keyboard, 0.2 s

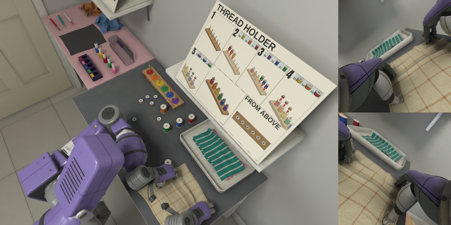R 110 1067 230, 2 100 1, 82 -2 57, 92, tips 15 -7 124, 21 98 125, 4 101 126, -13 98 122. L -9 1066 364, 2 100 1, -82 2 -57, 57, tips 15 -11 124, 21 -83 126, 4 -83 126, -12 -83 122. Base. Camera 1081, 0 83 56, 100 0 0

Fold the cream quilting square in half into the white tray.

R> r4 i1 l1 x18 thumb 0 9 1 index 0 -6 1 middle 0 -4 0 ring 0 -2 0 L> z3
